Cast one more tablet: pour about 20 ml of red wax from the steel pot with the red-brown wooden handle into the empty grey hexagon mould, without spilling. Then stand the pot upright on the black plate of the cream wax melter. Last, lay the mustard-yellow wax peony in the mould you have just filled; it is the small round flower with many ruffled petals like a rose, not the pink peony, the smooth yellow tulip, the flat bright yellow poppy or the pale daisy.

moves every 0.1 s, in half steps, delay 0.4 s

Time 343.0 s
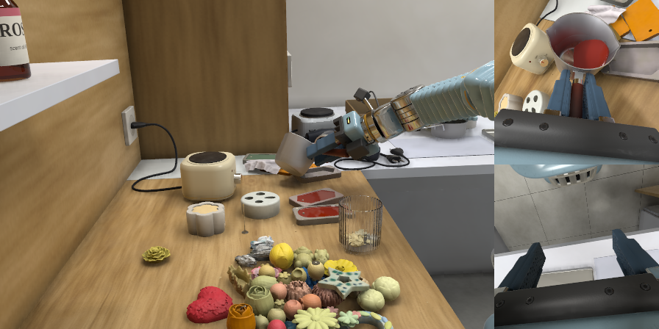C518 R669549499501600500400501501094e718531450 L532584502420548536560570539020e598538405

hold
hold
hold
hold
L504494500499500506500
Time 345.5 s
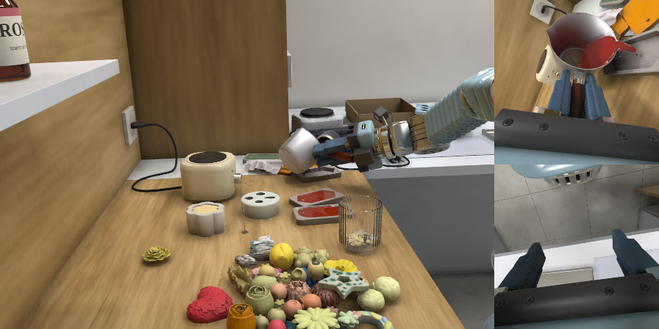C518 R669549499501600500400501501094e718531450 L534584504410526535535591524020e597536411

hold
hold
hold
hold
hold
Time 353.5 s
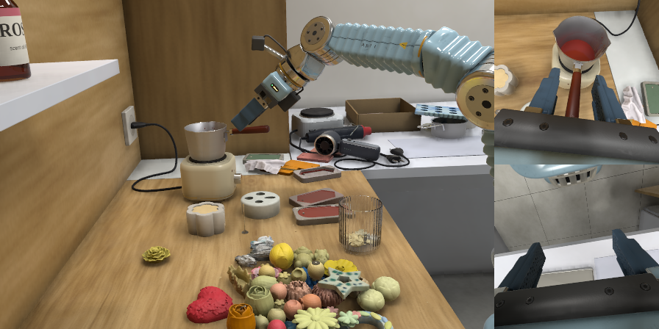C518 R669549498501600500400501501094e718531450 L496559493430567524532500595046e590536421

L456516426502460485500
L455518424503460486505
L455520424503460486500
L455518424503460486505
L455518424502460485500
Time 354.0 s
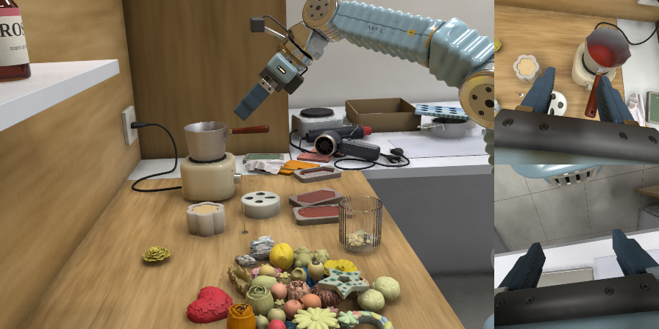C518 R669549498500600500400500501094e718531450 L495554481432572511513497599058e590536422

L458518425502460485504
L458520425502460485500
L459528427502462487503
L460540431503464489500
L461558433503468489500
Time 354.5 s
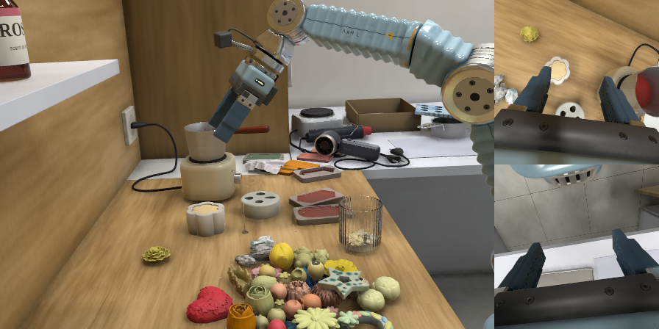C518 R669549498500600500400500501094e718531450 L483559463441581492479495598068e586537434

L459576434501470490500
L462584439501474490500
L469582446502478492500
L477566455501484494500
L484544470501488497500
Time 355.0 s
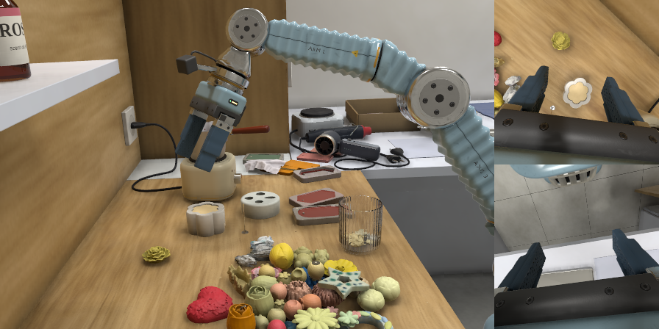C518 R669549499500600500400500501094e719531450 L473568446456587477449497586075e573545450

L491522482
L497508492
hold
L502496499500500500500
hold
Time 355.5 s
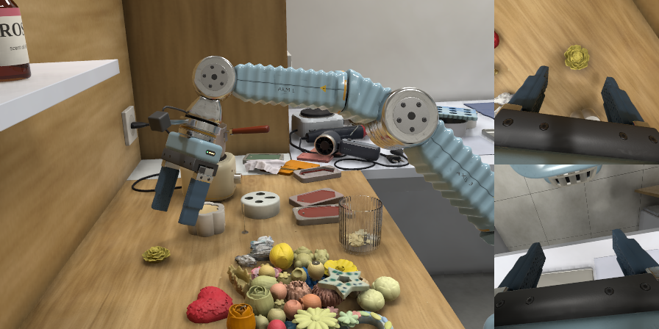C518 R669549498500600500400500501094e719531450 L466587434466590472435500576075e563554452

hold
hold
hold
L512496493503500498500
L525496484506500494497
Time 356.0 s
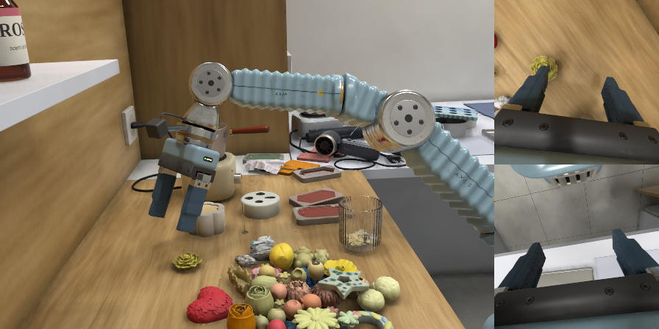C518 R669549498500600500400500501094e719531450 L465588433467590471434500576075e562554452

L547498469510500489500
L560502460514500484494
L560510456514500484500
L545520458512500485497
L520532468
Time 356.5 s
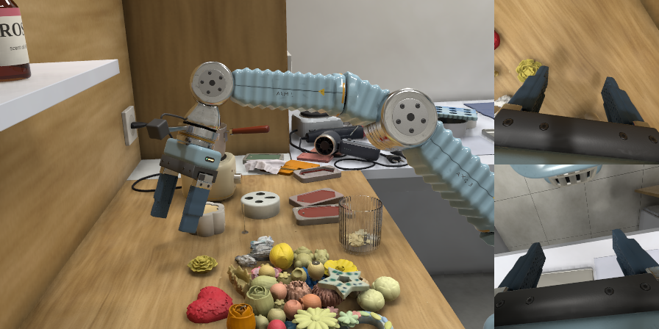C518 R669549499501600500400501501094e718531450 L467588432468591473434500576072e563553451

L500538474504500495500
L491536482
L491530485
L492518491
L496512493
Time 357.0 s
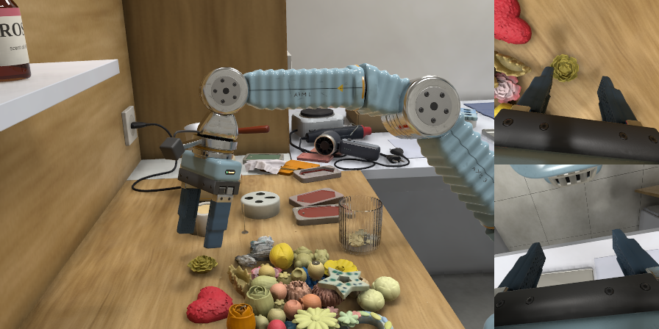C518 R669549498500600500400501502094e718531450 L477592423478596481435500576063e568548445

hold
hold
hold
L506496499500500500497
L510496496
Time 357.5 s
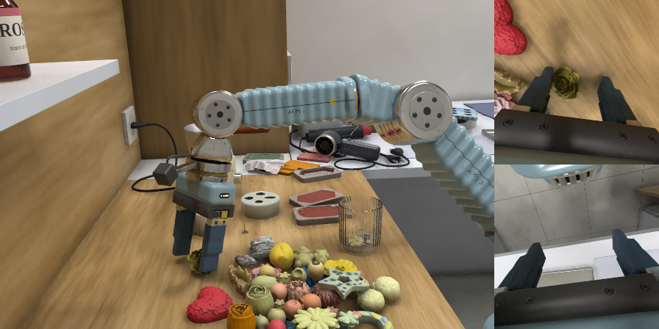C518 R669549498500600500400500501094e718531450 L475599420479596482435500576063e566550445

L514496496500500500497
L514496496
hold
hold
hold
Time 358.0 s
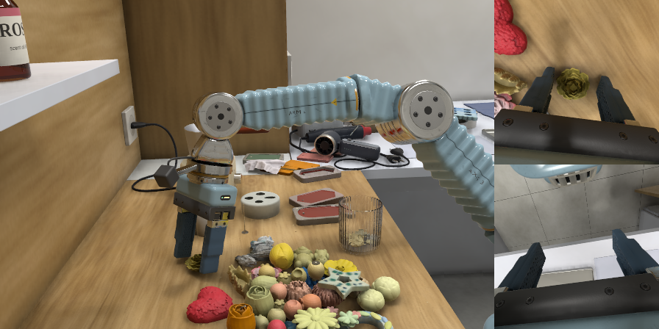C518 R669549498500600500400501501094e718531450 L476600420480596482435500576060e566549445

L502496499500500500497
hold
L502496499500500500497
hold
L501498497500500500497
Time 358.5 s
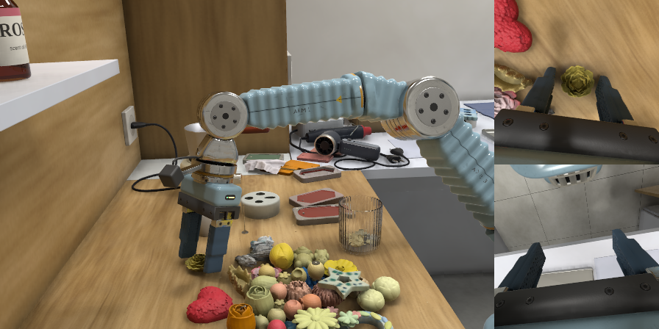C518 R669549498500600500400501501094e718531450 L477600420480596482435500576057e568548445

hold
L502496499501500502497
hold
L503496498500500500497
hold
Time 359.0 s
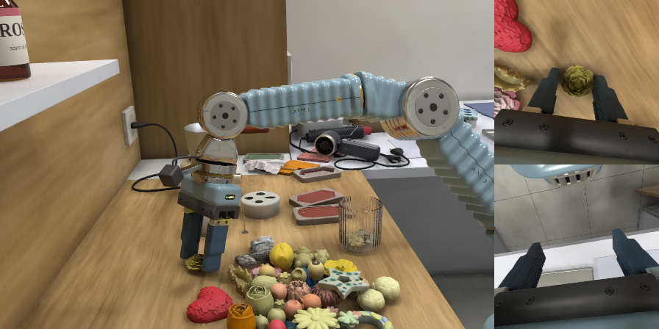C518 R669549498500600500400500501094e718531450 L477600420480596482435500576048e568548445

L504492500
L508482505
L516466514
L525446522
L537432533
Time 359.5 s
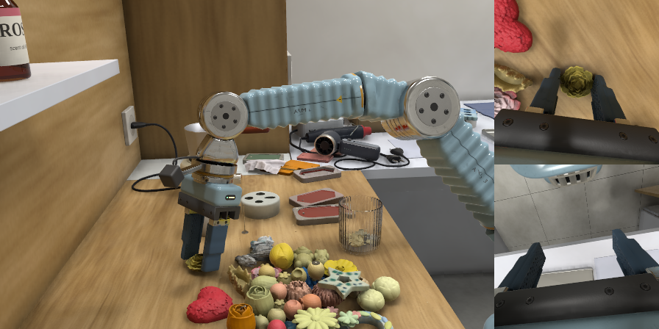C518 R669549498500600500400500501094e718531450 L477600420479596482435500576045e568548445

L547428546500504500500
L555440562500510500500
L563458574500518500500
L569476584502522499500
L570488591502526499500
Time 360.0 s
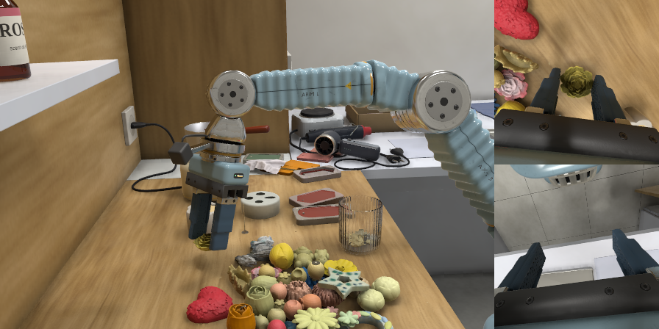C518 R669549498501600500400501501094e718531450 L482591424479596482435500576045e573544443

L573494596500528500500
L575496597500528500500
L575496597502528499500
L575498597501528497500
L575498597501528497500
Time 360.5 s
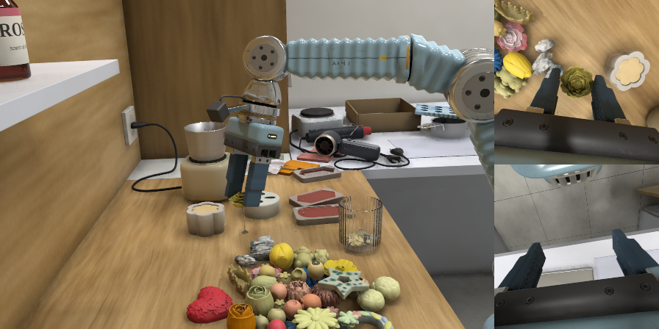C518 R669549498501600500400501501094e718531450 L496582442477596485446500584045e587536432

L572498597502528499500
L568498599502528499500
L565498601500528500500
L558498605500528500500
L549498609502530499500
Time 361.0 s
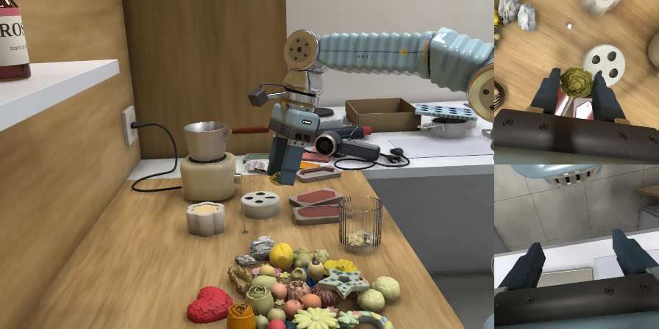C518 R669549498501600500400501501094e718531450 L514582465474596490467500594045e593535424

L541500608501528497500
L536504607502526499500
L531510599500522500500
L528520591500516500500
L524528577500510500500
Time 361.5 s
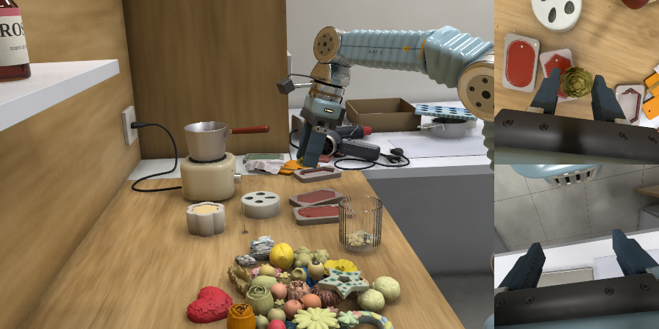C518 R669549499501600500400501501094e718531450 L528582490472596497490500599045e592535428

L520532563
L515528543
L511520529
L507508515
L503500505
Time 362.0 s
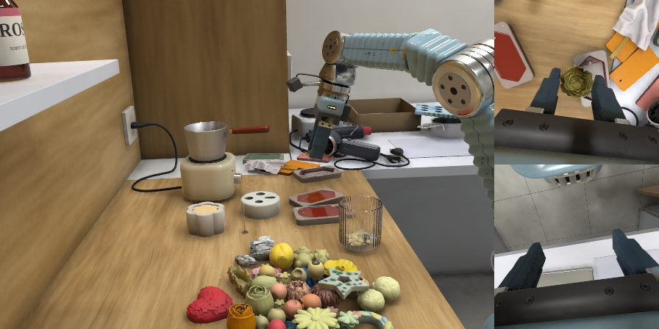C518 R669549499500600500400500501094e718531450 L535586514473596501506501600045e588536443

hold
hold
hold
hold
hold
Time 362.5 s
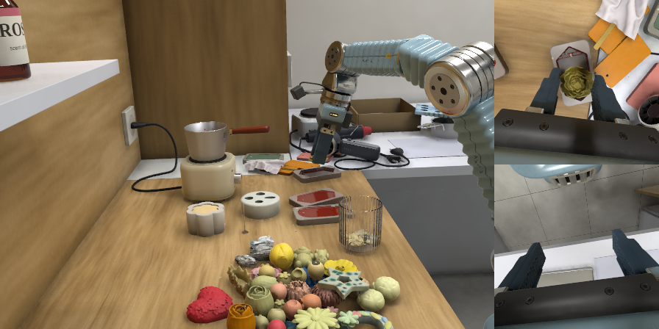C518 R669549498500600500400500501094e718531450 L537591521473596501507501600045e587537448

hold
L501502497
L501508497
L501514497
L502516499
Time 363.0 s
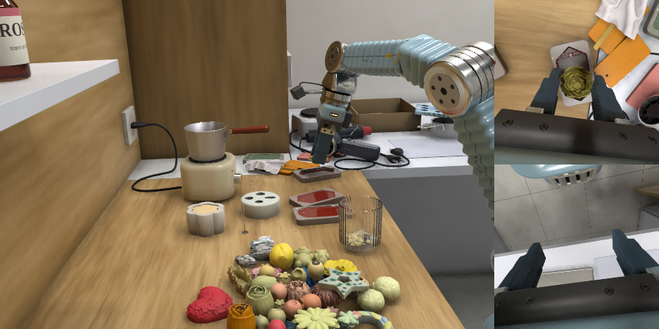C518 R669549499500600500400500501094e718531450 L537591521473596501507501600045e587537448

L502516499
L501512497
L501508497
hold
L502500499
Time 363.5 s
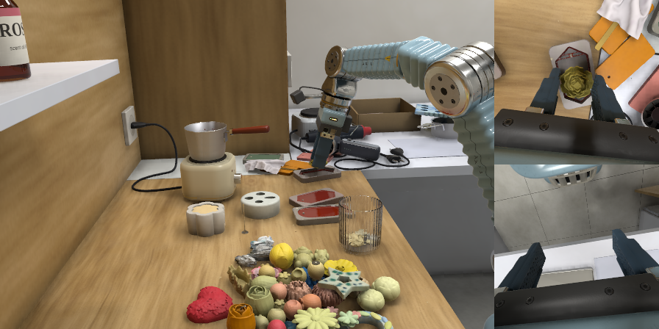C518 R669549498500600500400500501094e718531450 L537594521473596501507501600045e587537447

hold
hold
hold
hold
hold
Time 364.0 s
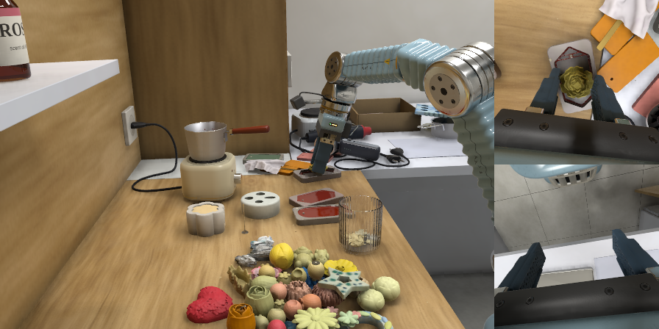C518 R669549498500600500400500501094e718531450 L537597521473596501507501600045e587537447

L502496499503500501523
hold
L502496499500500500500
hold
L502496499
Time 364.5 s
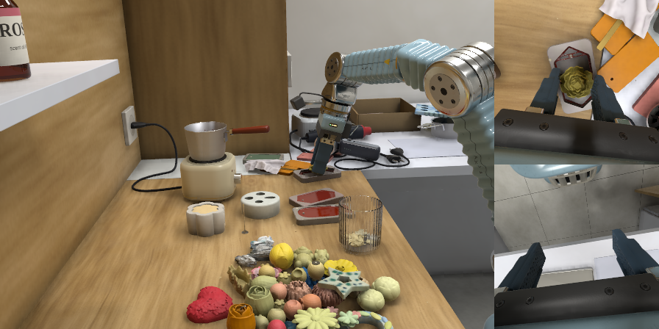C518 R669549498500600500400500501094e718531450 L537597521473596501507501600045e587537447

L501490497
L501484497
L504472495
L507458493500500500512
L515442486
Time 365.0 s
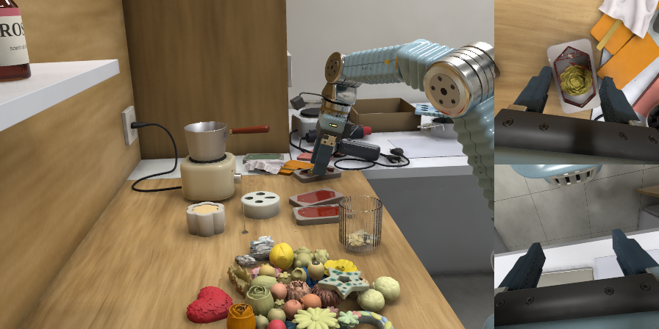C518 R669549499500600500400500501094e718531450 L537597521473596502507500600068e587537447

L525430475500500500520
L533428466
L535432462500500500504
L531448467500500500500
L526464477
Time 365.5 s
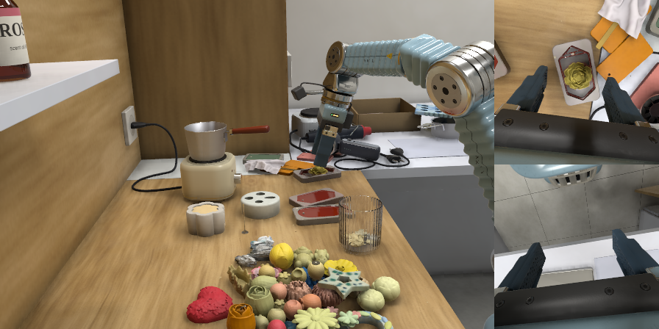C518 R669549499501600500400501501094e718531450 L538590520473596502507500600080e588536446

L515480486
hold
hold
hold
hold
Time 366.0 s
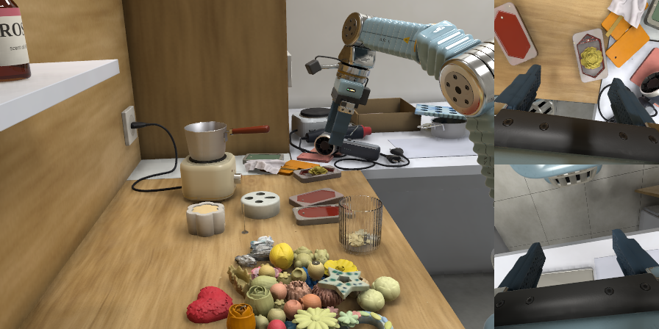C518 R669549498500600500400501501094e718531450 L545576512472596502507500600094e590535438

hold
hold
hold
hold
hold
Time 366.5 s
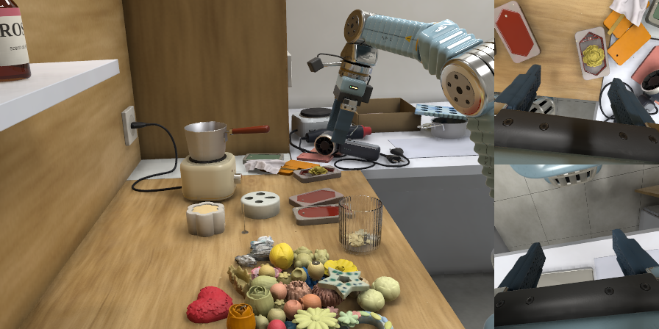C518 R669549499500600500400500501094e718531450 L546576512473596502507500600094e590535437

hold
hold
hold
hold
hold
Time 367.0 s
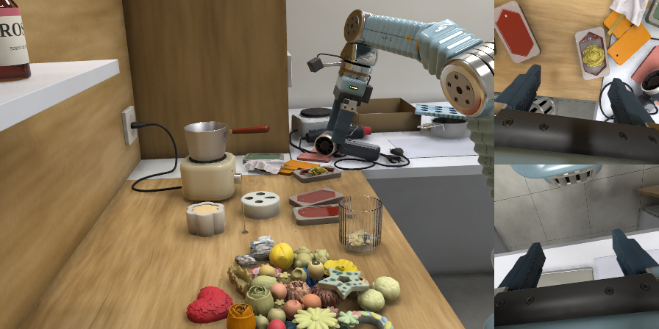C518 R669549498500600500400500501094e718531450 L546576512473596502507500600094e590535438

hold
hold
hold
hold
hold
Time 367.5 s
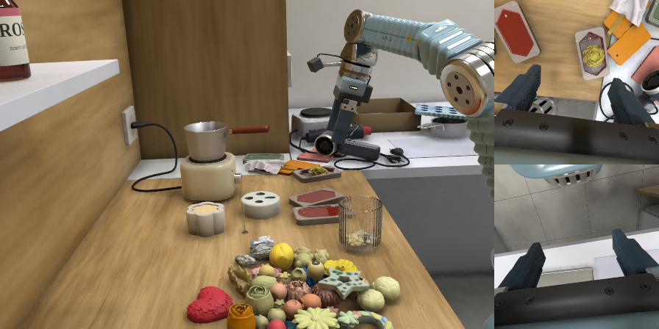C518 R669549498500600500400500501094e718531450 L546576512473596502507500600094e590535438

hold
hold
hold
hold
hold
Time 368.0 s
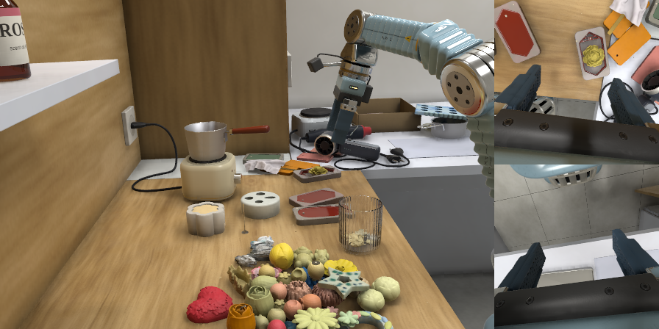C518 R669549498500600500400500501094e718531450 L546576512473596502507500600094e590535438

hold
hold
hold
hold
hold
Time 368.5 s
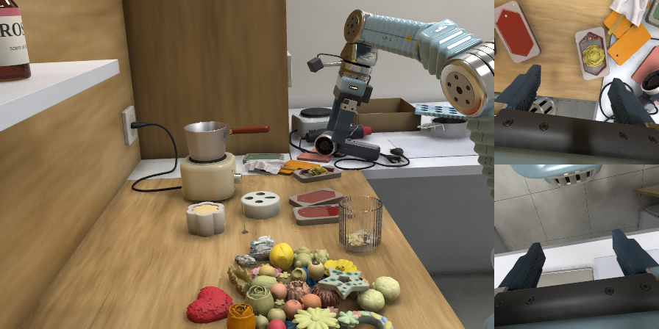C518 R669549498500600500400500501094e718531450 L546576512473596502507500600094e590535438

done
